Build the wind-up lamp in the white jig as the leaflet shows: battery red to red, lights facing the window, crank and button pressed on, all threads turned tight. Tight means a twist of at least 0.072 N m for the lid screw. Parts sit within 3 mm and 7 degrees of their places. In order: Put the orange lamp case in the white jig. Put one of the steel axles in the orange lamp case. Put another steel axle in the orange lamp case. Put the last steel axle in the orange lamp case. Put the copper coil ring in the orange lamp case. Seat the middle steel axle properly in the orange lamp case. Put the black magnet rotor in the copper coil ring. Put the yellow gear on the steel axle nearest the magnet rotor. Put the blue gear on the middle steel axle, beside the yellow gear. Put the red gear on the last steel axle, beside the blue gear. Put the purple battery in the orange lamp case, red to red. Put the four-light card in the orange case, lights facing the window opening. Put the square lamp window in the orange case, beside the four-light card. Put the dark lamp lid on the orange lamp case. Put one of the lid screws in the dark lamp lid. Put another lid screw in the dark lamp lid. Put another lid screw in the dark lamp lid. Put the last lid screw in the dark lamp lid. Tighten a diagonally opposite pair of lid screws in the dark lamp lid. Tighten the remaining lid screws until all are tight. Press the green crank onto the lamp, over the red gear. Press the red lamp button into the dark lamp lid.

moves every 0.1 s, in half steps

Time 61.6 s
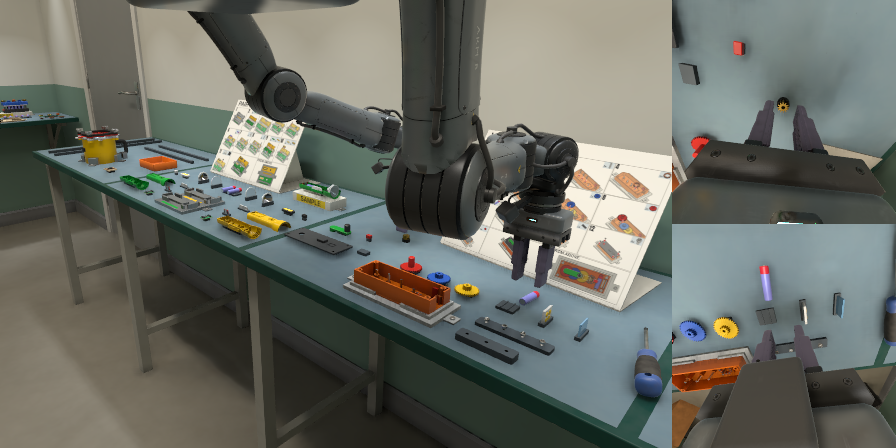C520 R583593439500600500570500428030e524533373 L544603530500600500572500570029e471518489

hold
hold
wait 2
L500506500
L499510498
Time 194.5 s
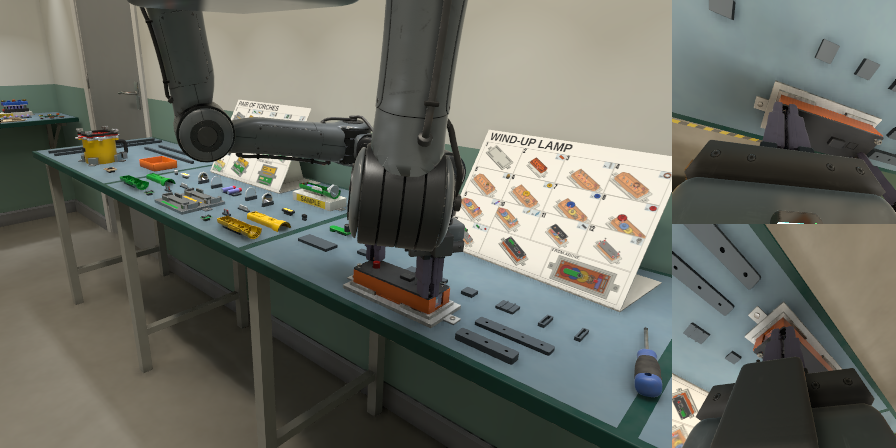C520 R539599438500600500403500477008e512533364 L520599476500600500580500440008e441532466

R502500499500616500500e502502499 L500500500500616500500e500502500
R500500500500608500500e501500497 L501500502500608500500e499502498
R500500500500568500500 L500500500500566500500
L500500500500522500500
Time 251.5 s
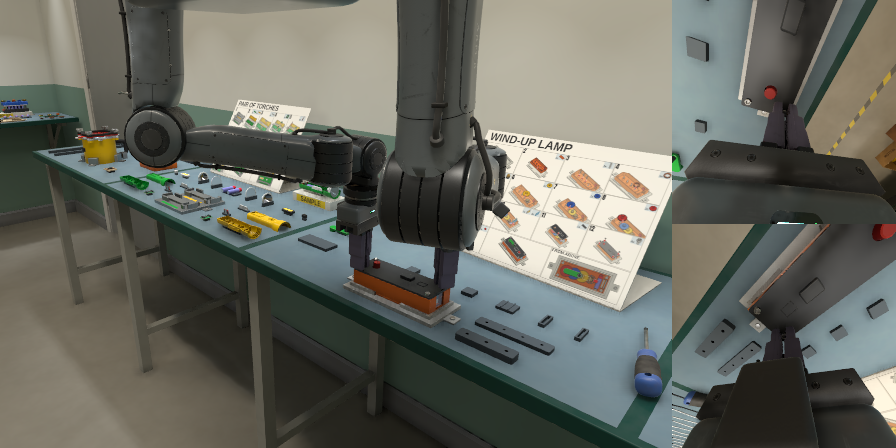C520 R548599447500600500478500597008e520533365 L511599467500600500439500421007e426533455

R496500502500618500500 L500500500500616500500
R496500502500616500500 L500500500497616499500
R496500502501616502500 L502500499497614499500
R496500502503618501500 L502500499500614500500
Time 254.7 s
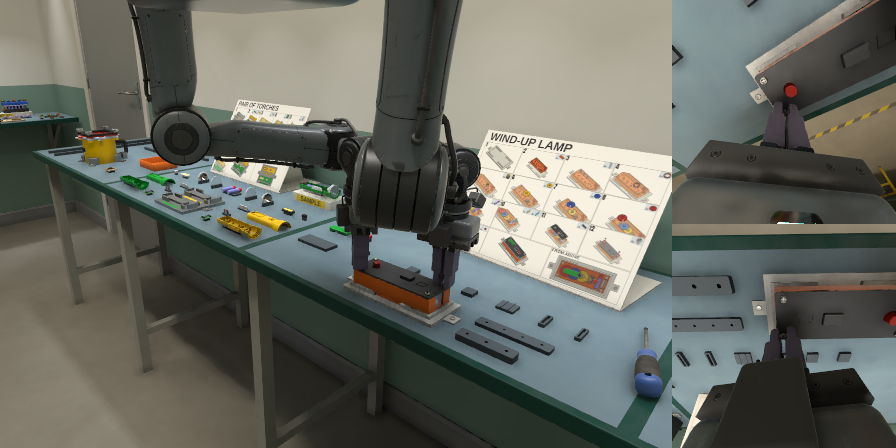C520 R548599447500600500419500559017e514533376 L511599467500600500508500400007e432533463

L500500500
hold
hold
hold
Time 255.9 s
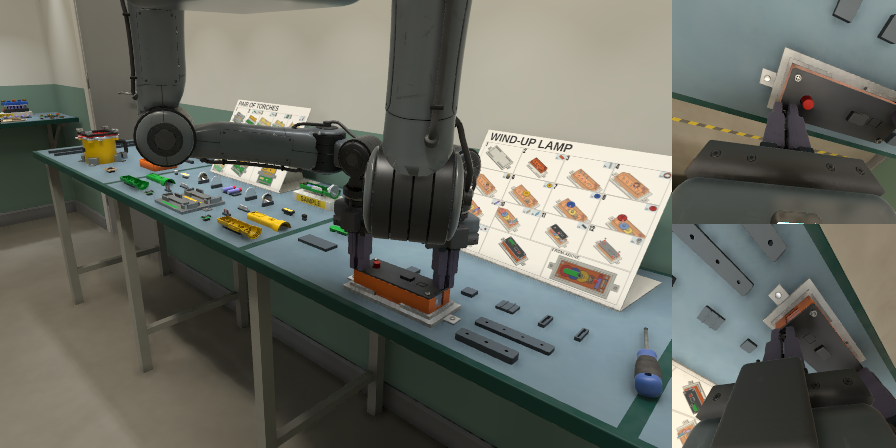C520 R548599447500600500402500479008e516533369 L511599467500600500579500439008e427533459

hold
R500500500500508500500 L502500499500508500500
R500500500500546500500 L502500499500548500500
R501500502500588500500e493500520 L500500500499590498500
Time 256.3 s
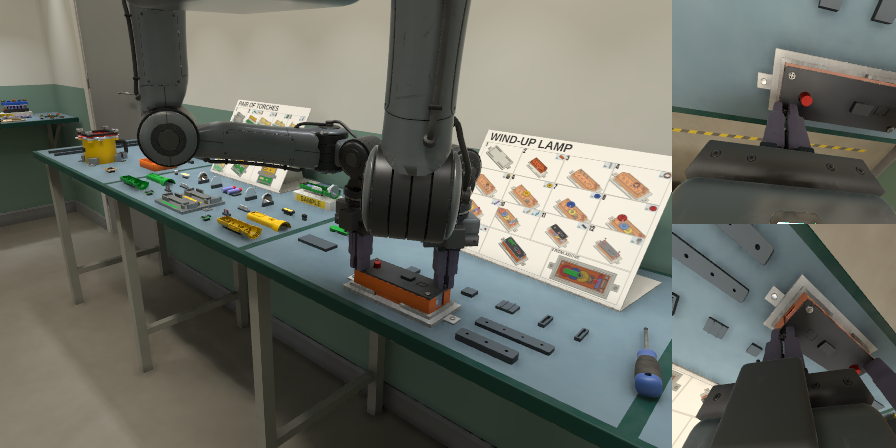C520 R548599447500600500400500503008e516533370 L511599467500600500562500421008e428533460

R498500501500606500500 L500500500499606498500e517500514
R498500501500604500500 L500500500500602500500
R497500499500564500500 L499500498500562500500
L500500500498522501500
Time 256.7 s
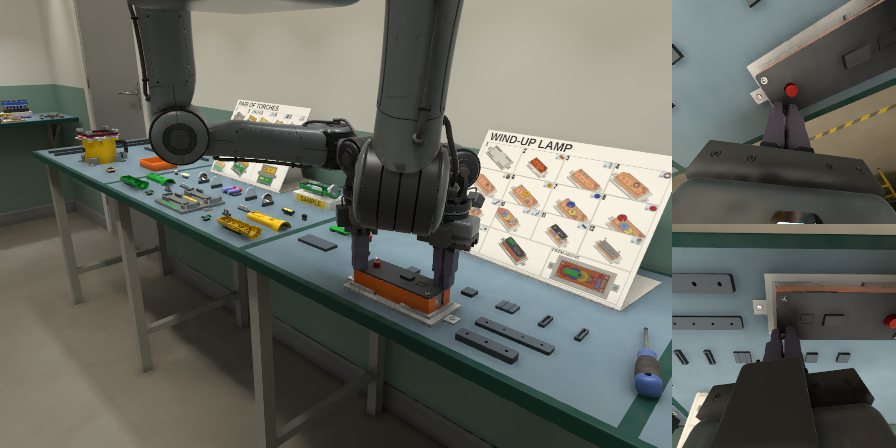C520 R548599447501600500419500558008e514533375 L511599468500600500508500400008e431533463

R497500499 L501500497
hold
R500500500500500500500
hold
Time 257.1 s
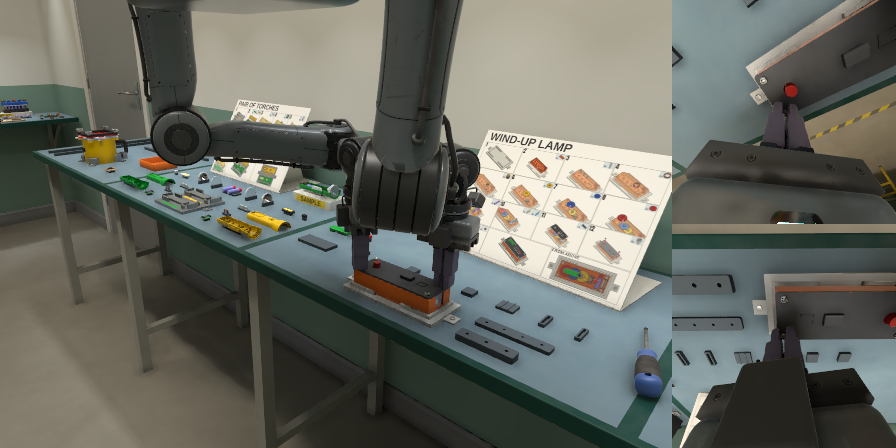C520 R548599447501600500419500558008e514533375 L511599467500600500507500400008e432533462

hold
hold
hold
R500500500500500500510 L501500497500500500510
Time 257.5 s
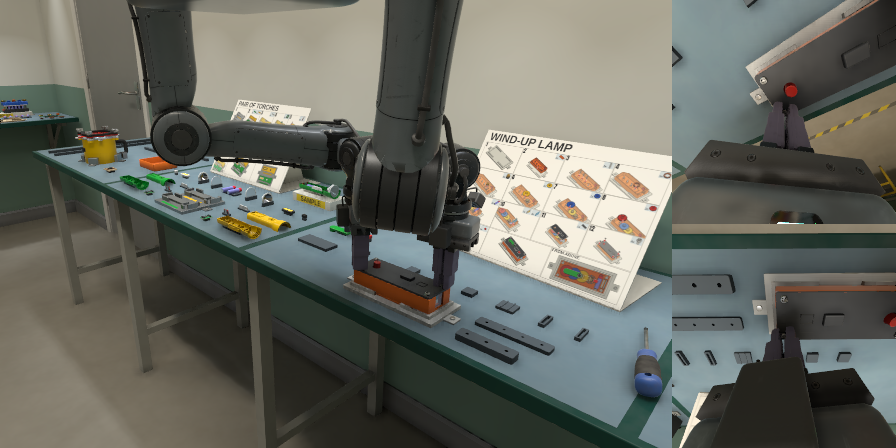C520 R548599447501600500419500558008e514533375 L511599467500600500507500400008e432533462

R500500500500500500508 L501500497500500500508
hold
hold
hold
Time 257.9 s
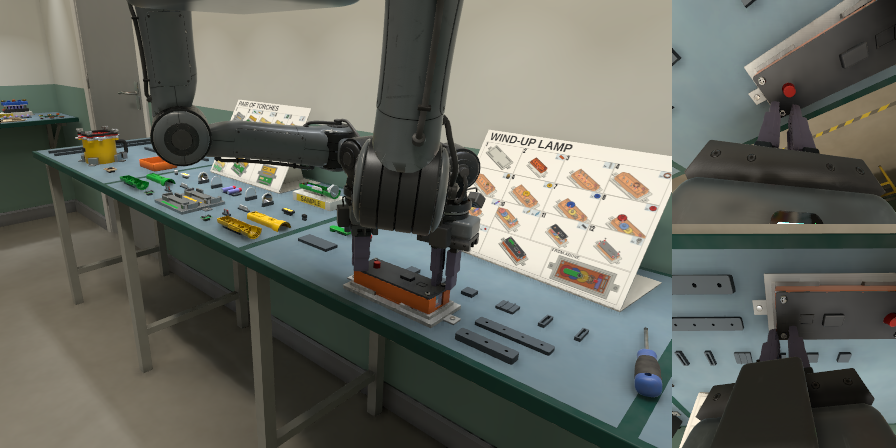C520 R548599447501600500419500558016e514533375 L511599467500600500507500400016e432533462

hold
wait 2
L500500500500456500500
L500500500500410500500
L499500498500396500500
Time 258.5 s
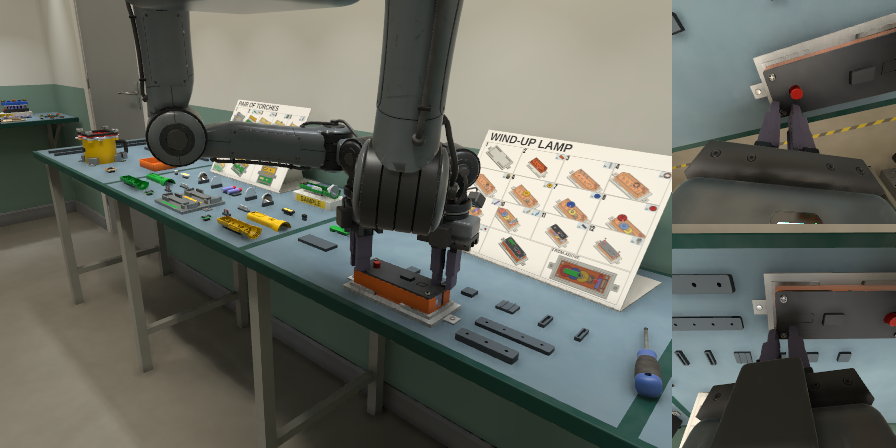C520 R548599447501600500419500558016e514533376 L511599467500600499540500408016e430533460

L498500501502398499500
R500500500 L499500503502398499500
L498500501500396500500
L500500500500396500500
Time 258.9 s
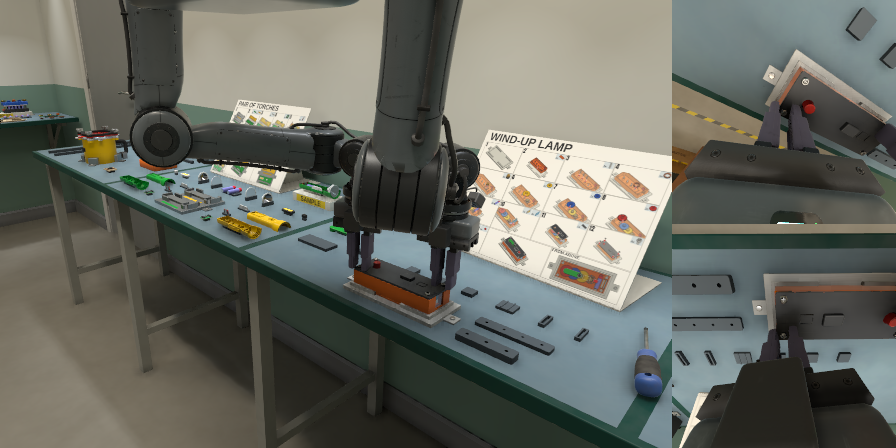C520 R548599447501600500419500558016e514533375 L511599467500600500594500466016e425533457

L501500497500398500500
L500500500502398499500
L500500500502398499500
L500500500500396500500
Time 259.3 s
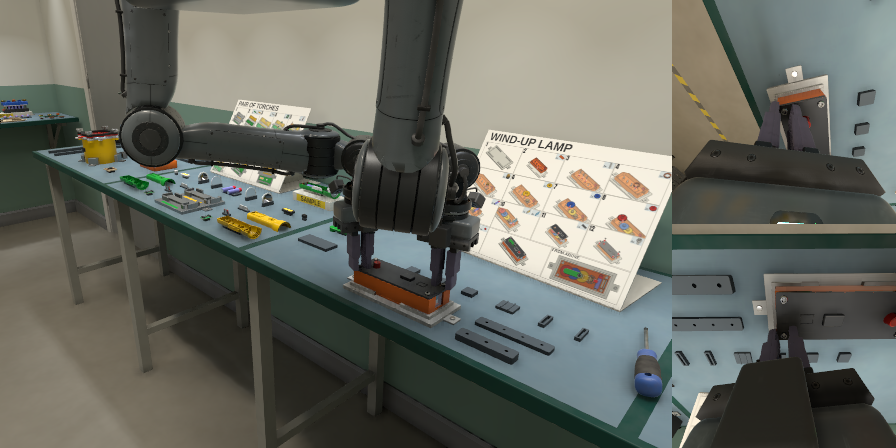C520 R548599447501600500419500558016e514533375 L511599467500600500590500543016e422532457

L500500500500404500484
L500500500500442500500
hold
L500500500500498500500
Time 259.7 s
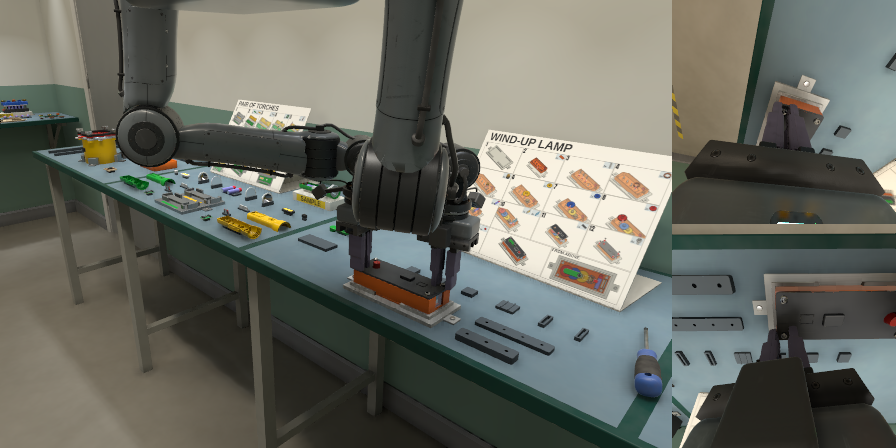C520 R548599447501600500419500558016e514533375 L511599467500600500561500579008e422532456

hold
hold
L500500500500508500500
L500500500500546500500
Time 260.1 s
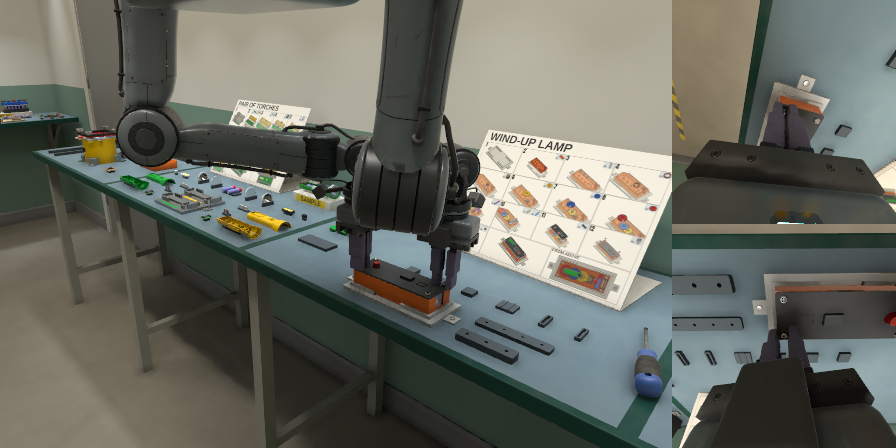C520 R548599447501600500419500558016e514533375 L511599467500600500563500578008e422532456

L500500500500584500500
L500500500500602500500
L500500500500604500500
L500500500500604500500
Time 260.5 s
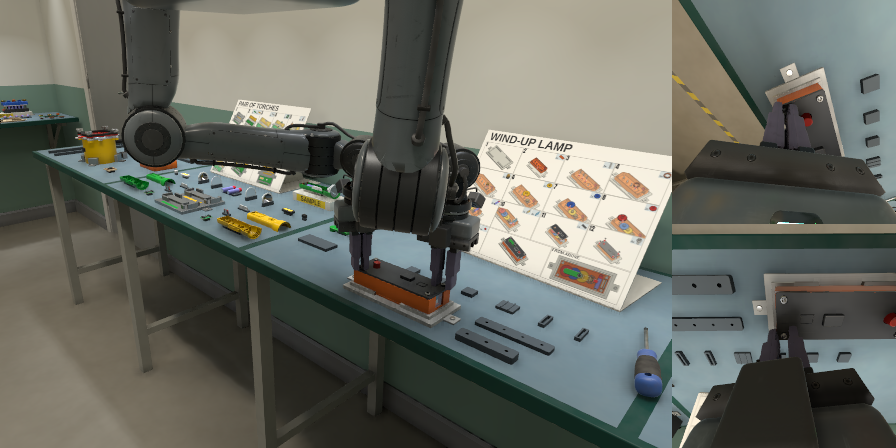C520 R548599447501600500419500558016e514533375 L511599467500600500600500507008e423533457

L500500500500604500500
L500500500500604500500
L500500500500604500500e515502503
L500500500500602500500
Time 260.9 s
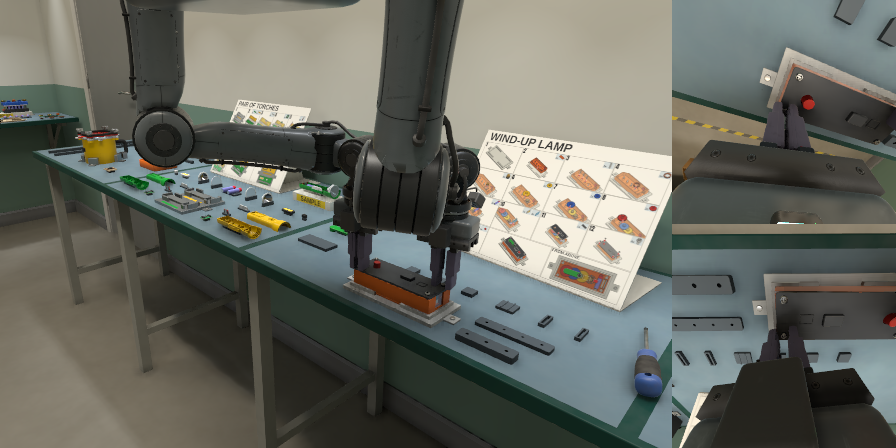C520 R548599447501600500419500558016e514533375 L511599467500600500581500441008e426533459

L502500499500602500500
L501500502500604500500
L503500501500598500500
L502500499500560500500
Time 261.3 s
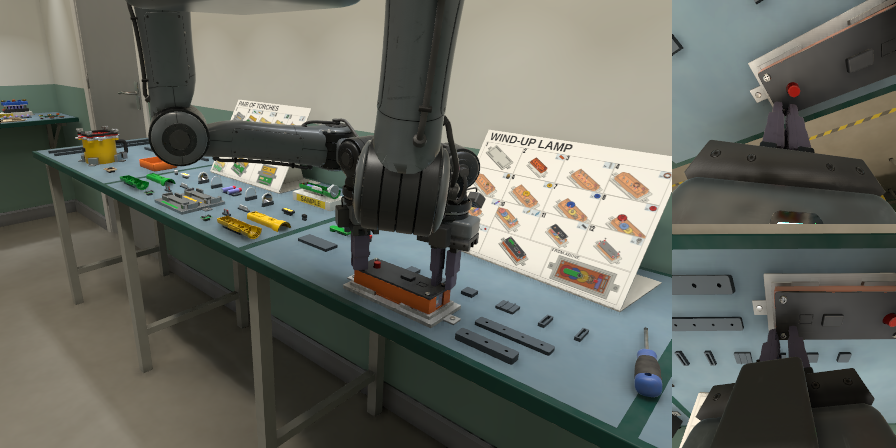C520 R548599447501600500419500558016e515533375 L511599467500600500510500401008e431533463

hold
hold
L502500499500500500510
L502500499500500500508
hold
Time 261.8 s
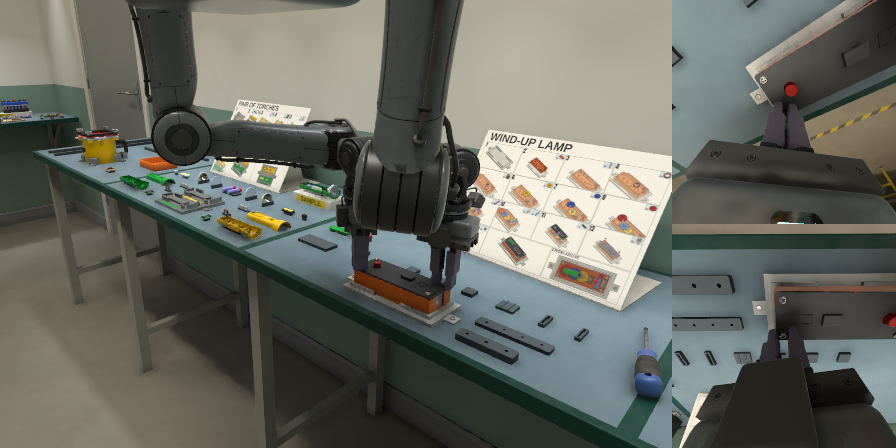C520 R548599447501600500419500558016e515533375 L511599467500600500507500400008e432533463

hold
hold
L500500500
hold
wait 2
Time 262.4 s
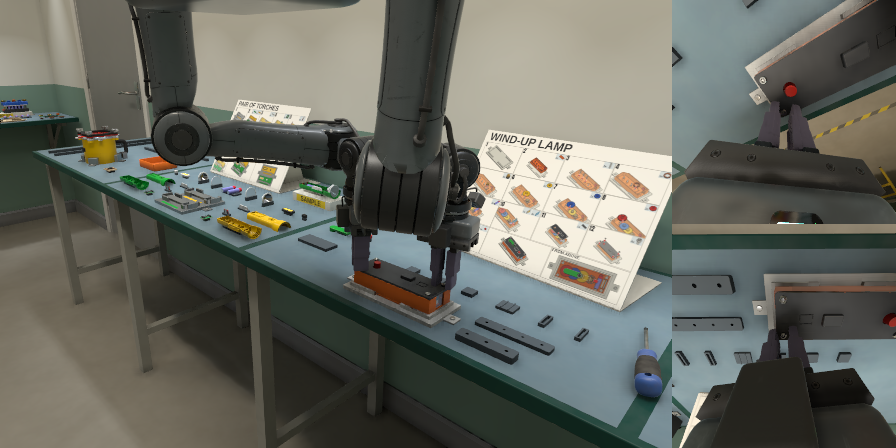C520 R548599447501600500419500558016e515533375 L511599467500600500507500400016e432533464

R498492501501472502500 L500492500500472500500
R497482499501446502500 L500484500500444500500
R500482496500436500500 L500482496498436501500
R499486498500436500500 L500484500500436500500
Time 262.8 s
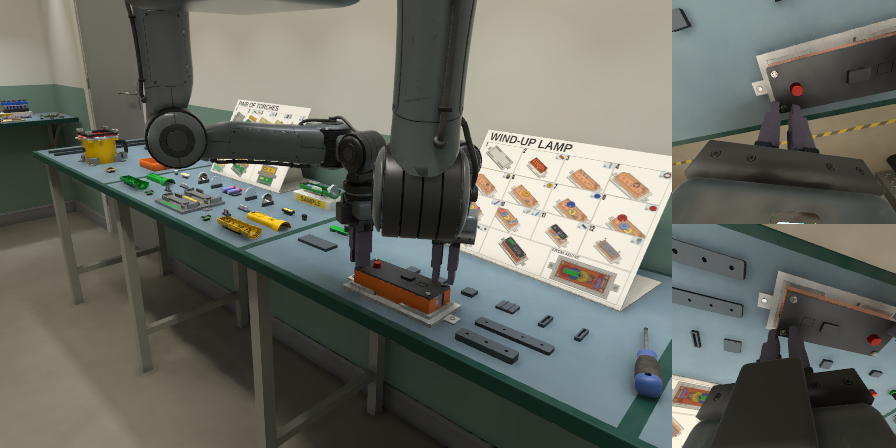C520 R548597447500600500406500535016e519533371 L511597467500600500534500406016e431533456

R494490497500436500500 L504490507500436500500
R488496491500436500500 L510496515500436500500
R483498482500436500500 L520498516500436500500
R478498476500436500500 L526500522500436500500
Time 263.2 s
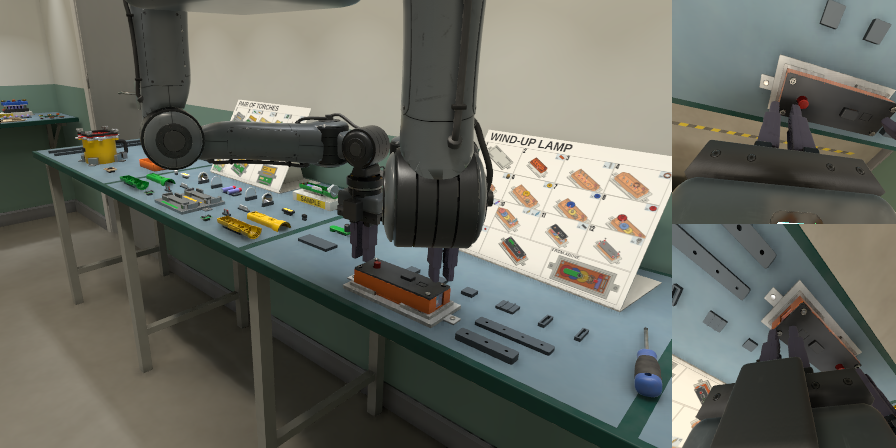C520 R546595445500600500401500485016e521533365 L513595469500600499575500434016e431533454

R474500473500436500500 L528500526502436499500
R472502474500436500500 L526500527502436499500
R478504480500436500500 L520504521500436500500
R486508487501436502500 L516508512500436500500
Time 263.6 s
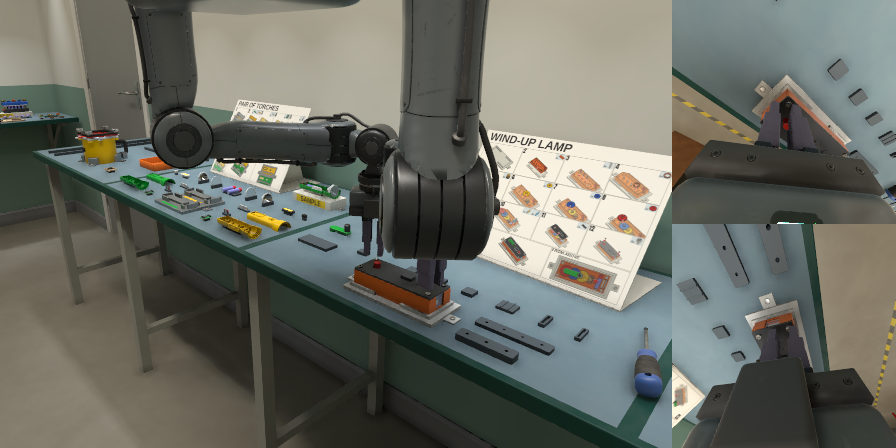C520 R540595439500600500425500434016e519532356 L519595475500600500599500485016e434533457

R494514494501438502500 L508512507500436500500
R497516499500438500500 L499516503500436500500
R500514500500436500500 L497514499500438500500
R502512499500440500484 L500510500500442500484
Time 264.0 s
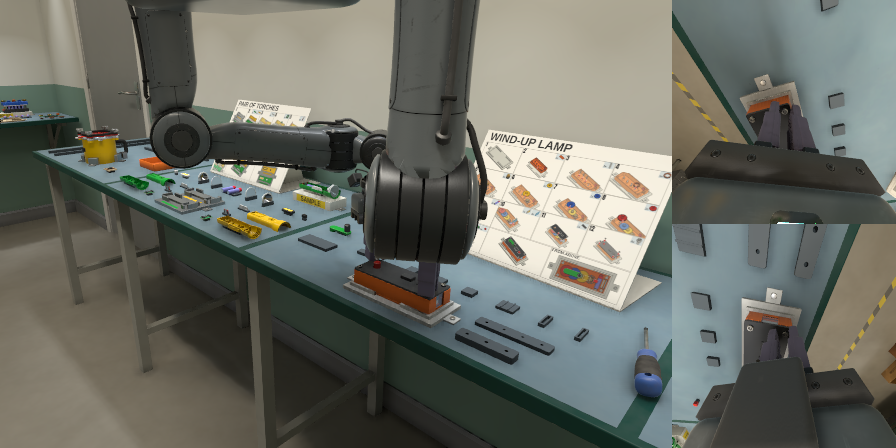C520 R539598439500600500465500406016e515532354 L520598476500600500594500534016e433533458

R500506500500464500500 L500506500500464500500
R500502500
L500500500
R499500498500500500500 L500500500500500500500
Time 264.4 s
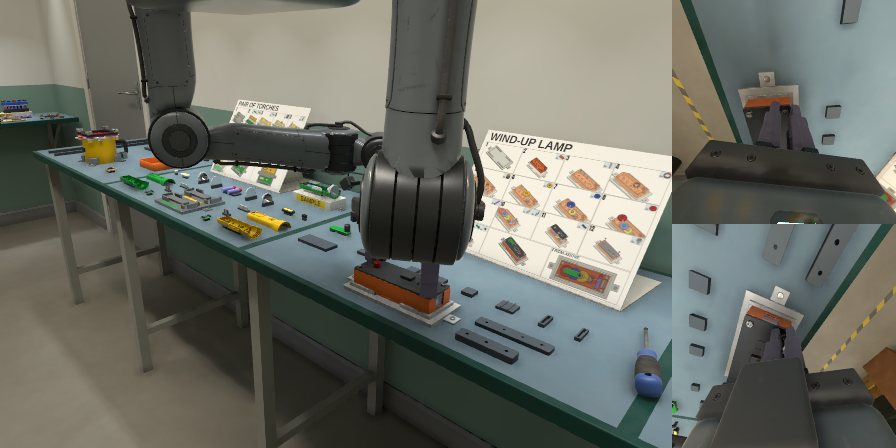C520 R539599438500600500481500402008e515532354 L520599476500600500587500549009e433533458

L500500500
R500500500500508500500 L500500500500508500500
R500500500500544500500 L500500500500544500500
R501500502500584500500 L500500500500584500500
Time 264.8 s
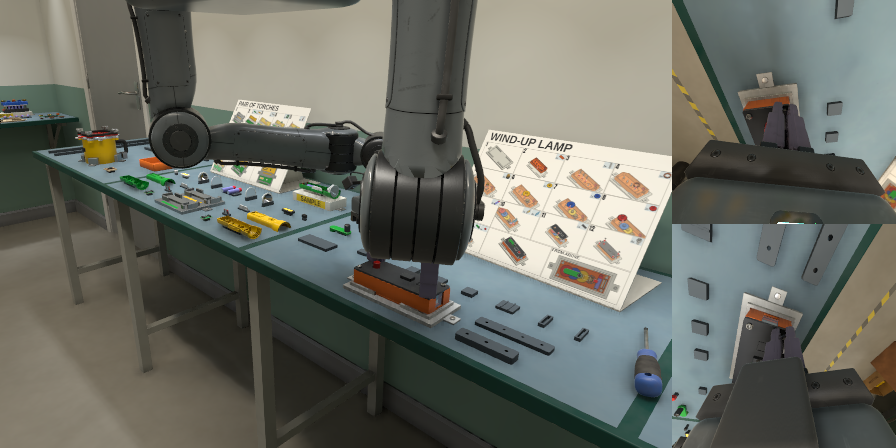C520 R539599438500600500467500406008e515532354 L520599476500600500593500536008e433533458

R501500502500602500500 L500500500500602500500
R499500503500604500500 L500500500500604500500e509498509
R499500503500606500500 L501500502500604500500
R499500503500606500500 L500500500500604500500
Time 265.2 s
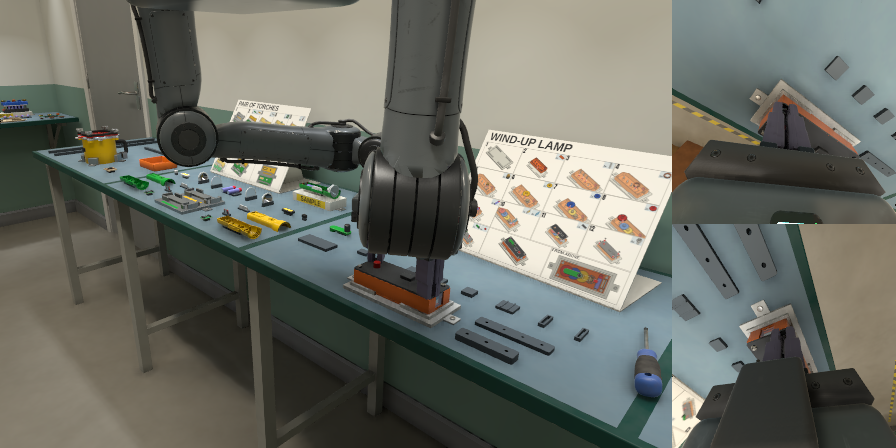C520 R539599438500600500410500457008e514532358 L520599476500600500591500458008e436533461

R501500502500604500500 L501500502500604500500
R501500502500604500500e493502524 L501500502500604500500
R501500502500606500500e493502520 L501500502500604500500
R501500502500598500500e495500512 L502500499500596500500e518496524
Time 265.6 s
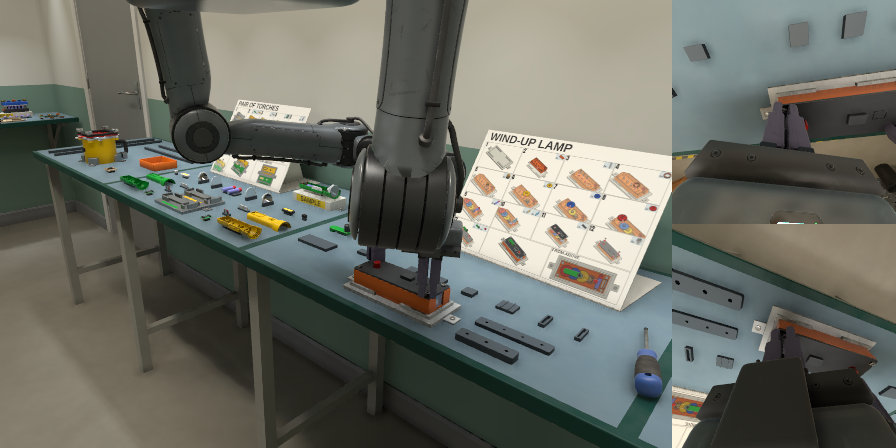C520 R539599438500600500406499535008e512533363 L520599476500600500533500406008e440533466

R501500502499560498500 L500500500498558501500
L500500500498520501500
hold
hold
